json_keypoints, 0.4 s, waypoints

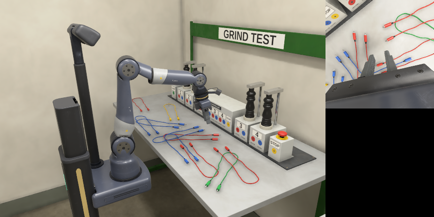R 484 -95 1005, 21 -7 -98, -27 -96 1, 28. Base. Camera -241 -1162 1581, 38 85 -37, 90 -43 -5
{"arm": {"points": [458.8, -86.5, 1122.0, 490.2, -71.7, 1004.7, 477.2, -117.7, 1005.2]}, "base": [0.0, 0.0, 0.000]}

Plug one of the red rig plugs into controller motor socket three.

{"arm": {"points": [543.8, 5.2, 1040.5, 596.2, 3.5, 930.0, 573.4, -38.6, 930.2]}, "base": [-0.1, 0.1, 0.000]}
